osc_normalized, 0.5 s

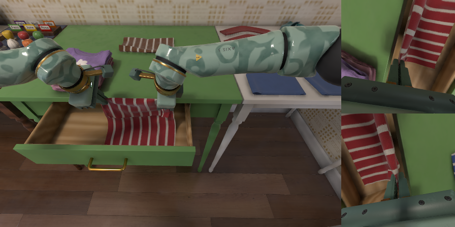R 592 23 816, 37 11 -92, 93 -1 38, 5. L 592 222 825, 38 -12 -92, -92 -3 -38, 3. Base. Head 0 50. Camera 223 0 1197, 64 0 -77, 0 -100 0

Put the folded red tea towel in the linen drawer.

[0.044, 0.002, -0.146, 0.000, -0.031, 0.000, 0.93, 0.051, 0.000, -0.158, 0.005, -0.031, 0.005, 1.00, 0.000, 0.000, 0.000, 0.000, 0.000]
